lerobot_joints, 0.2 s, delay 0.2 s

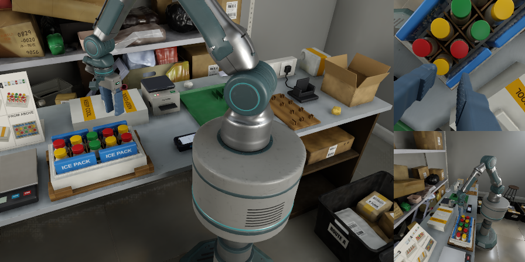R joints -51 34 108 0 37 100, 363 405 199, 0 1 -100, 76 65 0, 36. Torso joints 241. Base. Camera -651 340 790, 79 -21 -58, -25 -97 1
{"j1.pos": -50.5, "j2.pos": 34.0, "j3.pos": 108.3, "j4.pos": 0.2, "j5.pos": 37.2, "j6.pos": 99.6, "grip.pos": 40, "t1.pos": 241.3, "forward.pos": 0.0, "left.pos": 0.0, "turn_left.pos": 0.0}

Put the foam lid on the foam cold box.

{"j1.pos": -47.0, "j2.pos": 38.5, "j3.pos": 99.3, "j4.pos": -0.4, "j5.pos": 41.9, "j6.pos": 79.0, "grip.pos": 45, "t1.pos": 241.3, "forward.pos": 0.1, "left.pos": 0.0, "turn_left.pos": 0.0}
